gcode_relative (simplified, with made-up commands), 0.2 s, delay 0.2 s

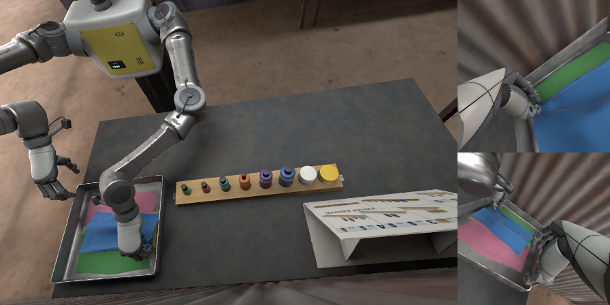R 668 -108 148, 4 0 -100, 100 -1 4, 69, tips 12 8 134, 25 93 135, 7 93 135, -11 94 132. L 862 98 40, 0 0 -100, -100 1 0, 6, tips 17 -40 134, 25 -60 136, 6 -62 135, -11 -62 131. Base. Camera 983 454 759, -50 -7 -86, 8 99 -12

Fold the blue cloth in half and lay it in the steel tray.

T1 G91 G1 X0.0 Y0.0 Z0.0 A0.0 B0.0 C0.0 S69.4
T2 G91 G1 X1.7 Y-0.5 Z-0.1 A0.0 B0.0 C0.0 S11.3
T2 M100 (thumb) 0.2 1.4 0.0
T2 M100 (index) 0.1 -1.3 0.0
T2 M100 (middle) 0.0 -1.4 0.2
T2 M100 (ring) 0.0 -1.4 0.0
